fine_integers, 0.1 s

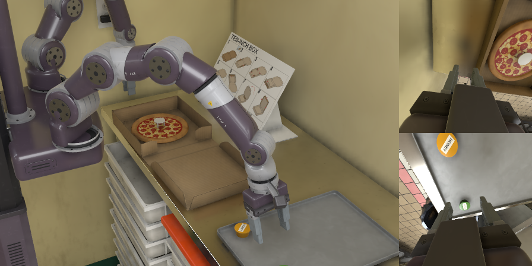R 413 -581 988, 14 -14 -98, 99 5 13, 67. L 365 325 991, 0 -1 -100, 6 -100 1, 33. Base. Camera -143 -1357 1788, 37 79 -49, 90 -43 0
41278,-58102,98827,20399,21218,-92,6666,36502,32503,99107,31324,902,-31,3273,0,0,0

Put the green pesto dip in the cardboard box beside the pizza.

41169,-63223,96498,20165,21012,-470,6666,36497,32477,99113,31322,903,-40,3273,-1,17,0
